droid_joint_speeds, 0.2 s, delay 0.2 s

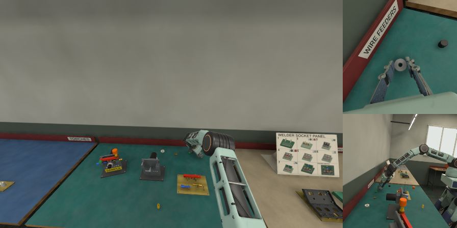R joints -7 69 15 63 -64 42 -83, 766 66 38, 44 -32 -84, -64 -77 -3, 38. Torso joints 402. Base. Camera 10 153 769, 88 18 -44, 20 -98 0

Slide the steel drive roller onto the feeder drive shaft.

[0.06, -0.34, 0.02, 0.52, 0.18, -0.23, 0.64, 0.81, 0.000, 0.000, 0.000, 0.00]
